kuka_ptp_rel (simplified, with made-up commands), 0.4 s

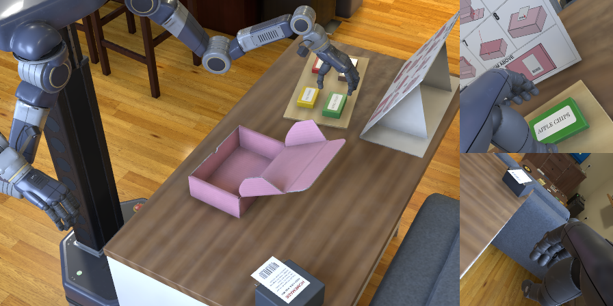R joints 94 40 -28 112 68 -106 -28, 327 -466 195, 17 2 -98, 98 9 17, 29, tips 15 25 124, 21 69 125, 4 69 125, -13 70 122, -27 72 109. L joints 29 47 -11 71 14 -80 -6, 621 396 89, 0 -1 -100, -98 -19 0, 74, tips 15 -3 124, 21 -92 126, 3 -92 125, -12 -92 121, -27 -92 108. Torso joints 606. Base. Camera 1216 -1128 1320, -40 62 -68, 86 51 -4

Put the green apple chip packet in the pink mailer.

R: GRIP(29.2)
L: PTP_REL {A1 -0.06, A2 -0.80, A3 -0.05, A4 -0.98, A5 -0.32, A6 1.55, A7 -0.09}
L: GRIP(75.1)
L: SET_middle({middle_x 1.1, middle_y 0.2, middle_z 0.0})
